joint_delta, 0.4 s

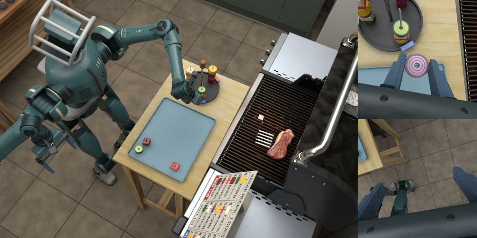R joints 156 82 -105 121 -66 114 -137, 303 -362 284, 29 -1 -96, 0 -100 1, 110. L joints 119 21 -119 79 -87 102 129, 545 233 163, 9 56 -82, 99 -16 1, 36. Torso joints 413. Base. Camera 943 -515 1453, -27 40 -87, 83 56 0

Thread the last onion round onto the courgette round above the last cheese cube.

L536573488545516545543494
